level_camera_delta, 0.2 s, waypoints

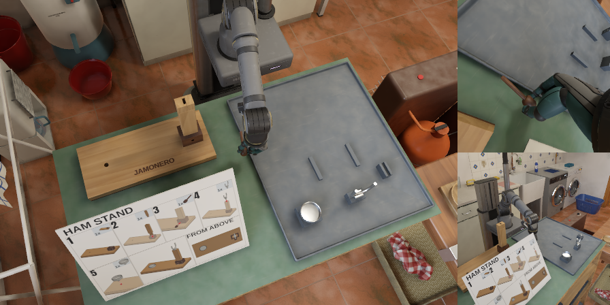R 61 1028 434, -57 82 -6, 82 57 8, 8, tips 13 25 104, 13 53 105, 6 37 53. Base. Camera 1087, 1 92 39, 100 -1 0

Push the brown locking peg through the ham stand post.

R434499477498486523492t501511497i502488497m500500500 B500500500
